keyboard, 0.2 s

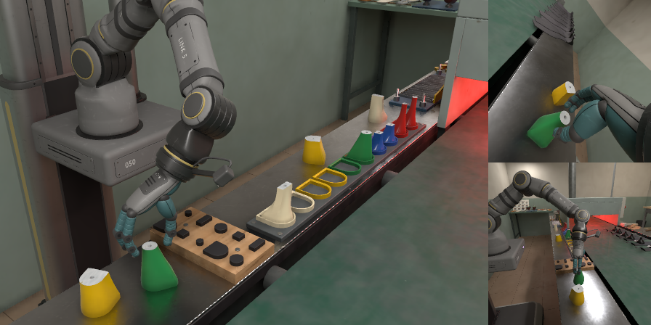R -142 443 628, 0 100 0, -91 0 -42, 39, tips 13 13 105, 20 65 105, 6 65 106. Base. Camera 1277, 0 44 90, 100 0 0

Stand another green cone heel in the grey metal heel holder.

> f6 x10 thumb 0 2 0 index 0 -2 0 middle 0 -3 0
